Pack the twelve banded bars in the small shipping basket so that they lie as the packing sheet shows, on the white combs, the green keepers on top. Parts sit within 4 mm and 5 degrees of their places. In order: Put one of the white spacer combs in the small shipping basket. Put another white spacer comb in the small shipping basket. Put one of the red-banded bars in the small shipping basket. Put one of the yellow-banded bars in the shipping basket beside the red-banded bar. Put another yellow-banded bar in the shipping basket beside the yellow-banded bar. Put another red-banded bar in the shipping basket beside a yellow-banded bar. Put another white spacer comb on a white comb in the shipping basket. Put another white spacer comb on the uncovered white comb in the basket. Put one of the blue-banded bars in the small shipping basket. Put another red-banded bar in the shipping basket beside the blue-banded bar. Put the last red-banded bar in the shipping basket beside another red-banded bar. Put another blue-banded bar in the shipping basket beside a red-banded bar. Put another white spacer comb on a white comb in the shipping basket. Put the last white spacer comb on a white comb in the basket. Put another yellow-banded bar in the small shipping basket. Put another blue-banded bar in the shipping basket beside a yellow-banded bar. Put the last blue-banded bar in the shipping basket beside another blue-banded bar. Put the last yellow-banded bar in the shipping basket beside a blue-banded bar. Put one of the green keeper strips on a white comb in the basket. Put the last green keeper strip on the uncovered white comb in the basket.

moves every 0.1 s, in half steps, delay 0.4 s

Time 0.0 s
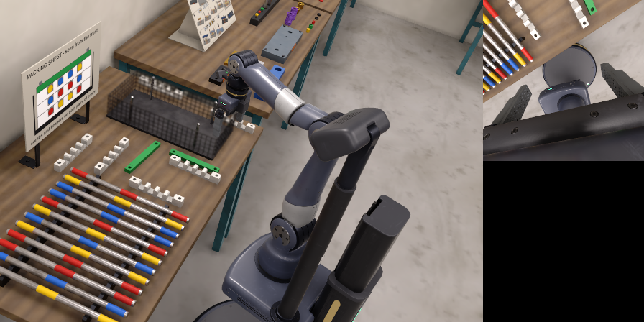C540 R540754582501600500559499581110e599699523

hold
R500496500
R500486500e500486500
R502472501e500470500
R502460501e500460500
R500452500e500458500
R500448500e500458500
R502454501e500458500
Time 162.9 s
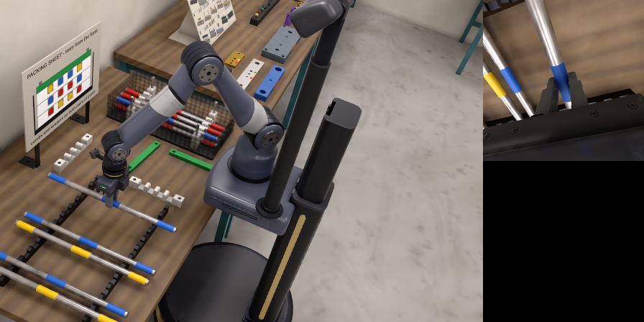C540 R461813539500600500534500594019e511690563

R519418570
R525434583
R528448593
R527464600
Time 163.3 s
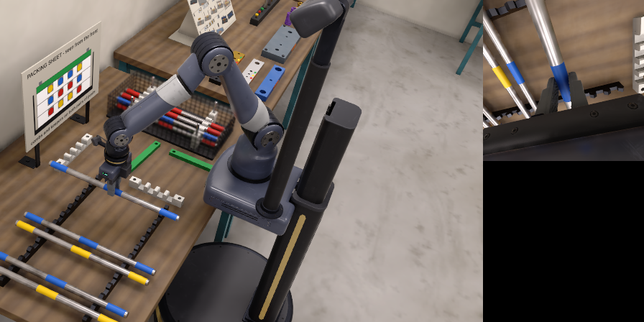C540 R462799542500600500534500594019e518682568

R528474603
R530482607
R531488605
R533492606
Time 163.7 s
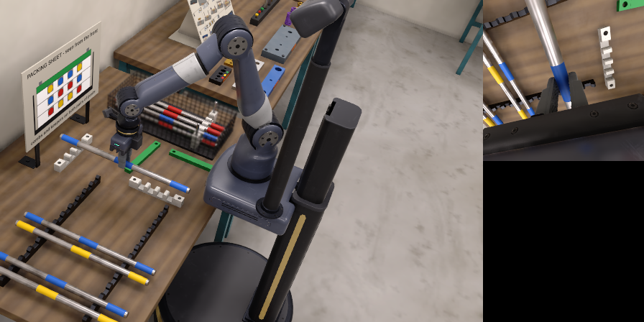C540 R467786559500600500534500594019e529673579

R535494607
R538494602
R541494602
R544494602
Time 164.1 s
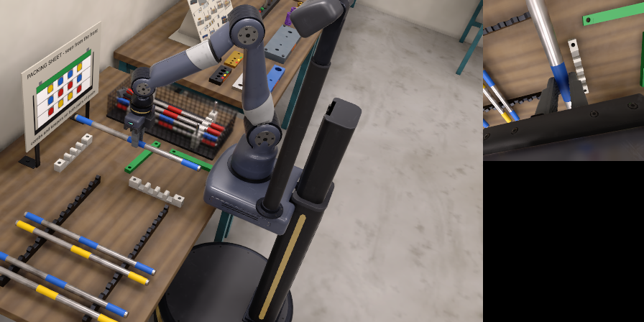C540 R473782581500600500534500594019e537669589

R545494603
R547494599
R547494599
R549494598
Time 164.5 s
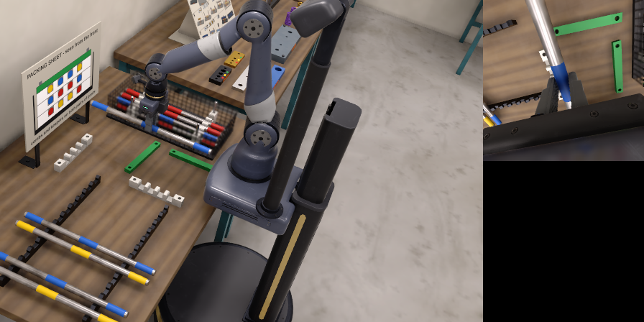C540 R481782603500600499534500594019e543667595

R552496600
R552496600
R552496600
R551494597
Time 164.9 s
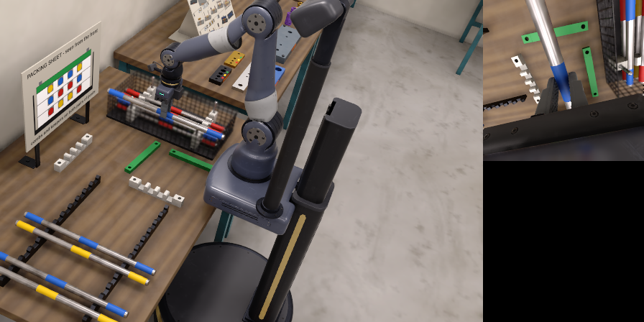C540 R491782625500600499534501594019e547666601

R554494597502500501500
R554496597
R554496594
R552494590
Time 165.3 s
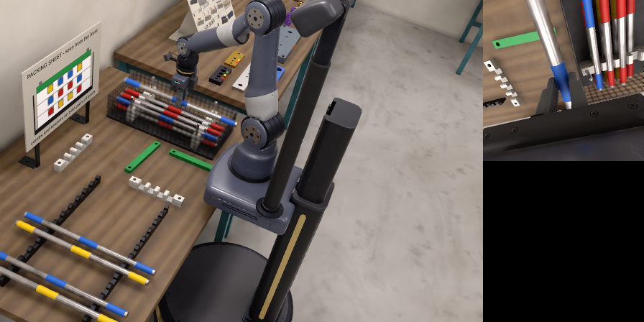C540 R501782646500600499534501594019e549667607

R547494579
R535496559503502500500
R521496537
R508494516
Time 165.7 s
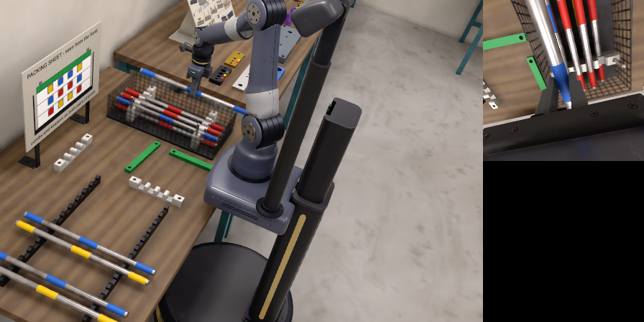C540 R513782666500600499534501594019e551668615

R504494505
hold
hold
hold
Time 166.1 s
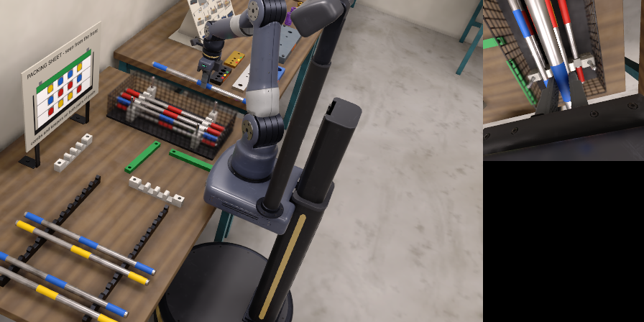C540 R520782679500600500535500594019e552670622

hold
R500492497
hold
R500492497
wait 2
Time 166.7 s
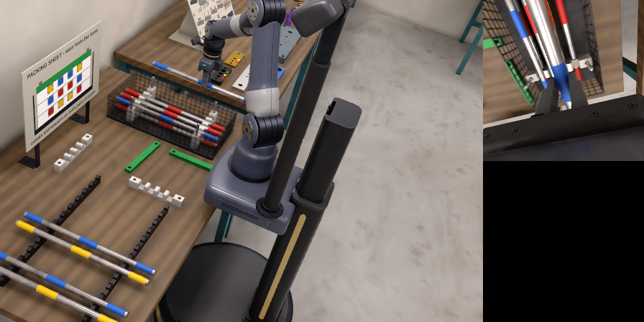C540 R520783680500600500535500594019e552670622

hold
R488496506
R473502518
R451512534
R436522546
R429534548
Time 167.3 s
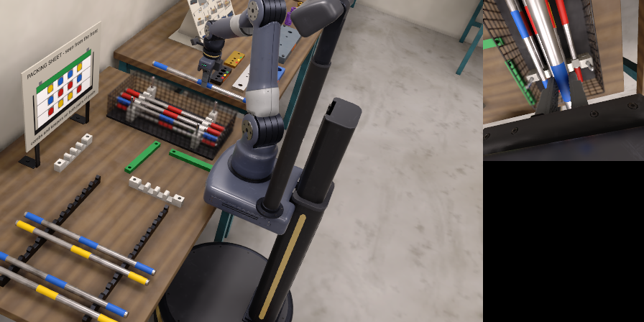C540 R520782679500600500535500594019e552670622

R437546544
R453560533
R471566521
R487562508
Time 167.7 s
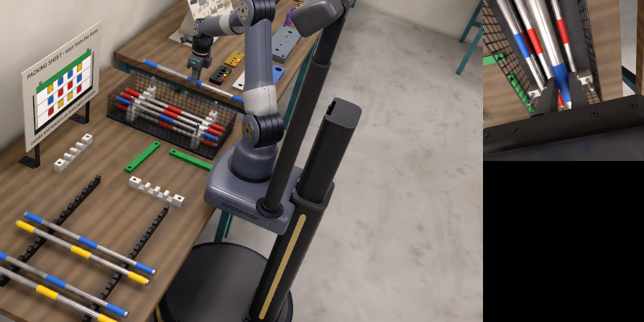C540 R508787688500600500535500594019e545675630

R497554500
R501554498
R504556498
R504552498
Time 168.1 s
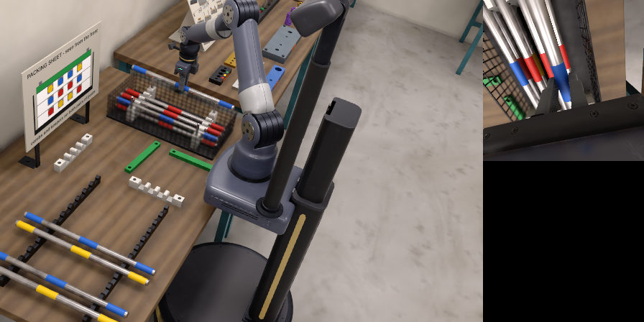C540 R499802694500600500535500594019e535686641

R502544497
R501532498
R501518498
R501506498
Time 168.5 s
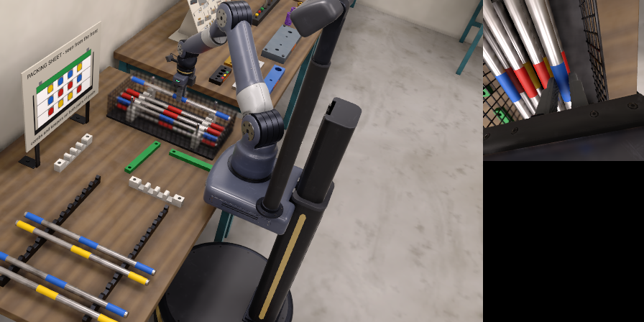C540 R499815694500600500534500594019e531693647

hold
hold
R501500498500500500515
R501500498500500500508
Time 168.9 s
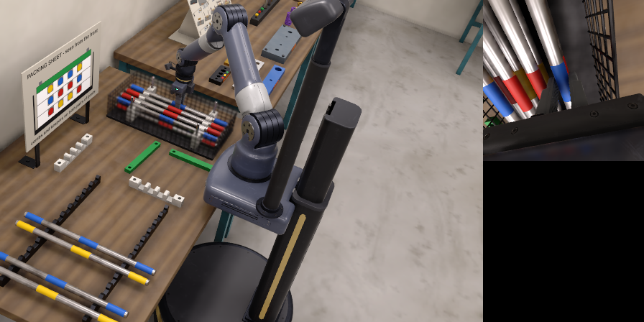C540 R499823694500600500534500594019e528698651

hold
hold
hold
hold
R503482500
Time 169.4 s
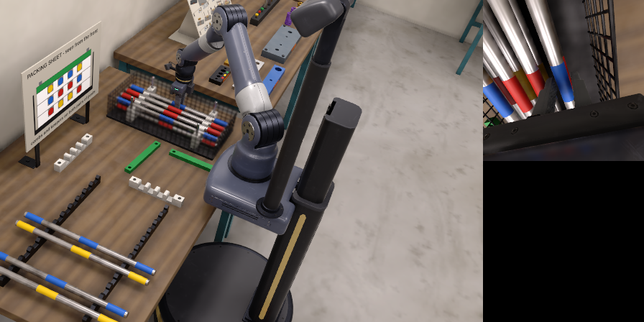C540 R499823694500600500534500594025e528698651

R502460497
R501438481
R500426461
R500430437
R502444413
R501462401
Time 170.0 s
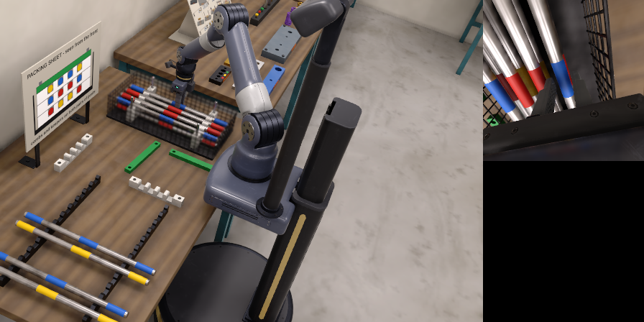C540 R499819694500600500535500594027e529696649

R499474397
R499480394
R500484392
R502490394497498500500
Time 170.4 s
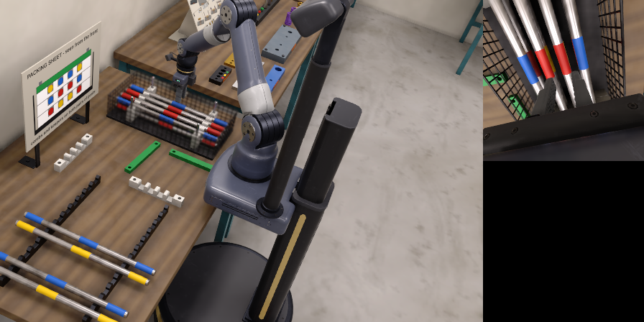C540 R499805681500600501535499594027e533683637

R500494392
R499496394
R500496392
R502498394
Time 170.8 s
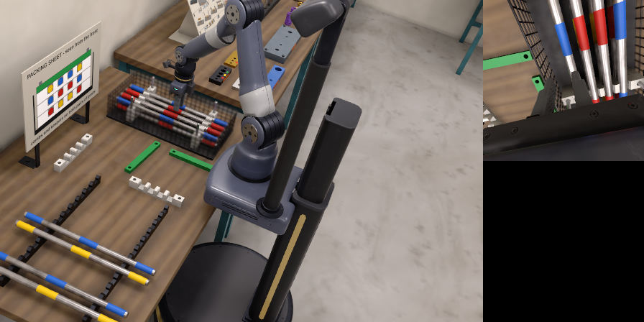C540 R499800659500600501534499594027e536675623

R500500392
R500500392
R500500392
R500498392
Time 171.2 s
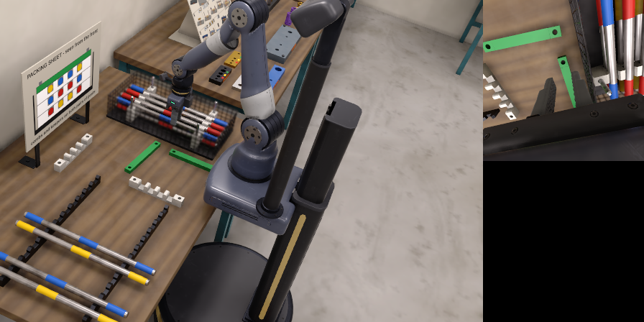C540 R499800635500600500534500594027e538671611

R500498392
R498500391
R499500394
R499500401
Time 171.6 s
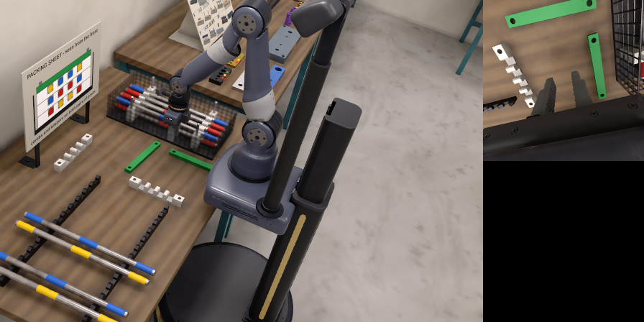C540 R499800612500600501534499594027e540668600

R501500412
R500500437
R498500462
R497500483
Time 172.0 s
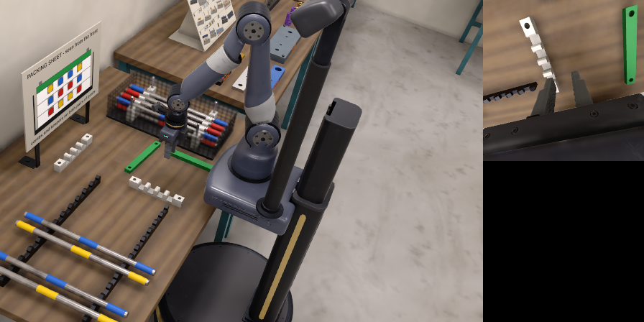C540 R499800589500600501534499594027e541668591

hold
R500498500
hold
hold
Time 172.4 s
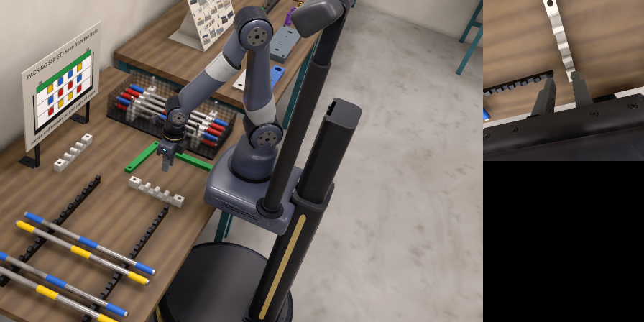C540 R499800575500600501534500594027e540668585

R502500501
hold
R502500504
hold
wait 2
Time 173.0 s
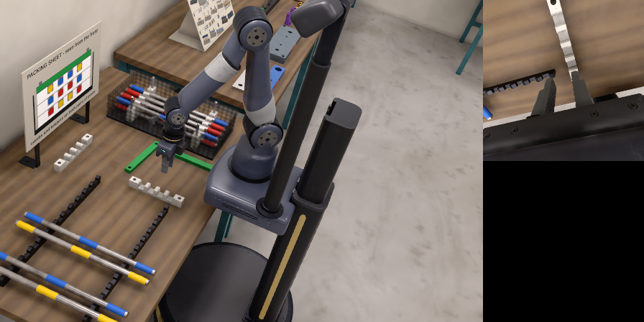C540 R499800574500600500534500594027e540668585

R494510508500500500513
R485524514
R478548521
R477568523
R482582519500498500500
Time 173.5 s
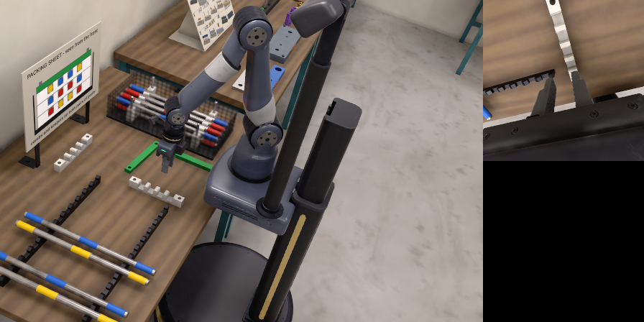C540 R499800574500600500534500594027e540668585

R489588512
R497580508
R500568503
R502554501
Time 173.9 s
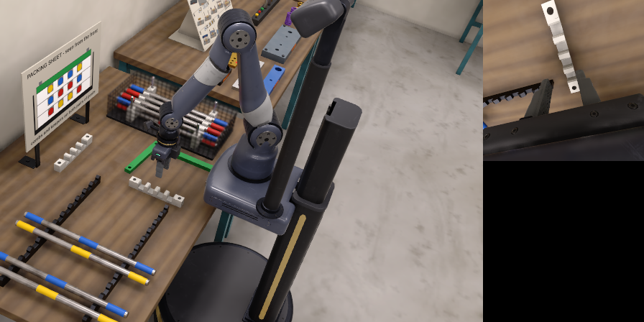C540 R495809578500600500534500594040e527674584

R502546501
R502534501
R502524501
R502512501
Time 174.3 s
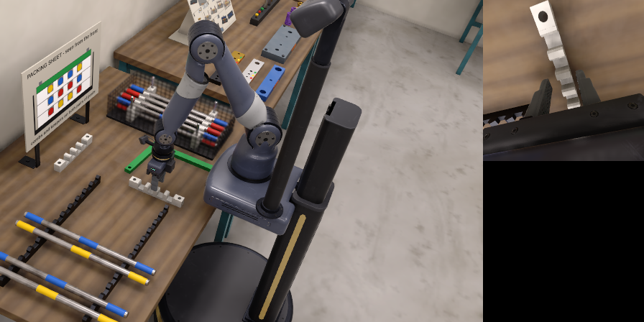C540 R493827580500600500533500594040e509686583

hold
R502498501
hold
hold
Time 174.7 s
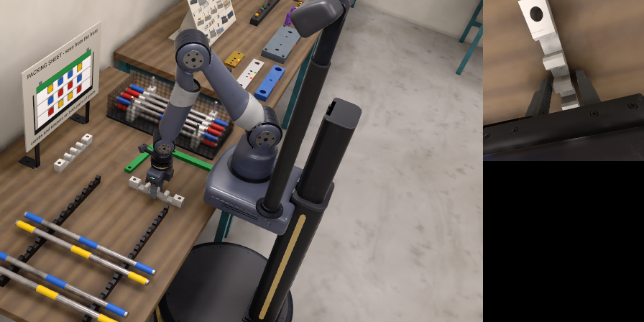C540 R493835579500600500533500594040e502693581

hold
R502498501500500500460
hold
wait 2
R502500501
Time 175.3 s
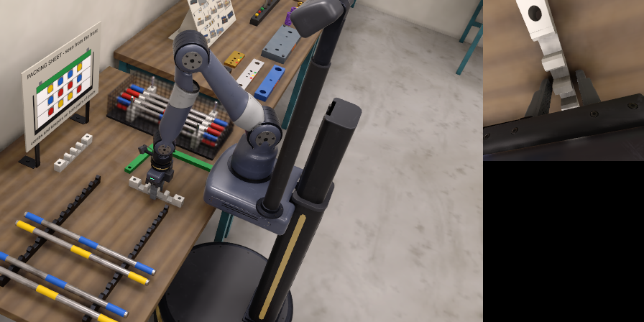C540 R493835579500600500533500594038e502693581

hold
R502490501
R502472501
R502448501
R502426501
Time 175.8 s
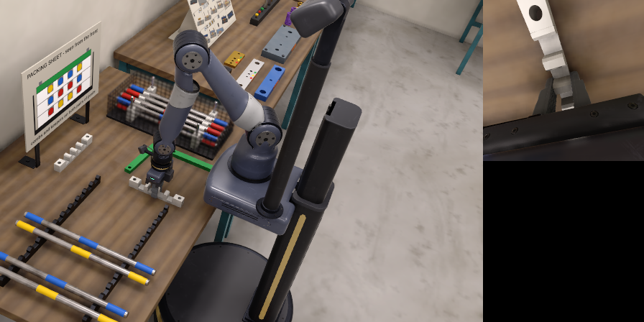C540 R493835580500600500533500594024e502693581

R502428501
R502448501
R502472501
hold
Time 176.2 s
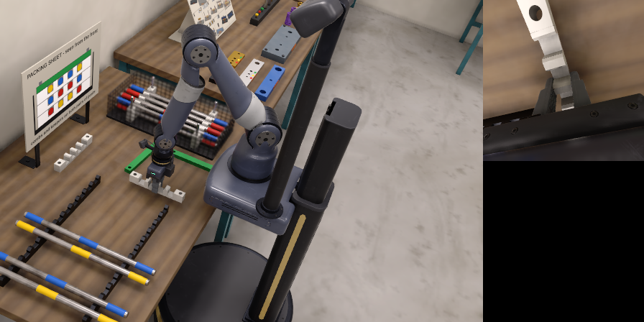C540 R493828580500600500533500594024e507688582

R500496500
hold
hold
R502482501
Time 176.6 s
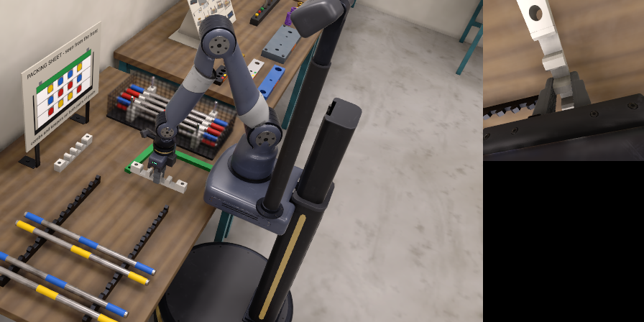C540 R493818580500600500533500594024e518679584

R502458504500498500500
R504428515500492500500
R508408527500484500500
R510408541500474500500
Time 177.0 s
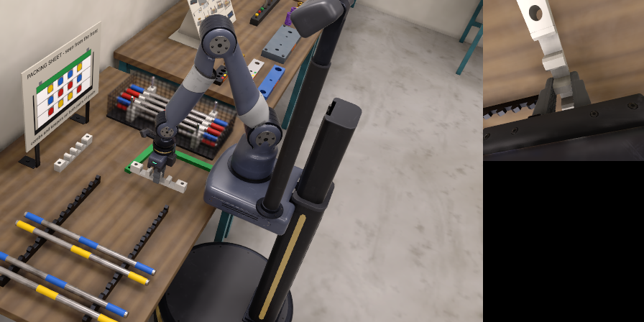C540 R493818579500600500533500594024e518679584

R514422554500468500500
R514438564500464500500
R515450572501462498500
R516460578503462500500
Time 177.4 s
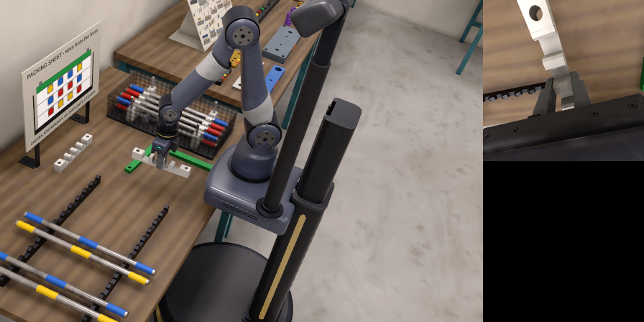C540 R494801583499600500524500597024e533671588

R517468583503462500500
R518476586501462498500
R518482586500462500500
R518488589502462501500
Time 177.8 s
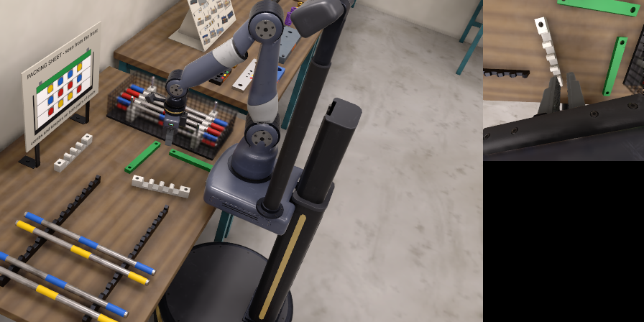C540 R497789597500600499498501600009e549666593

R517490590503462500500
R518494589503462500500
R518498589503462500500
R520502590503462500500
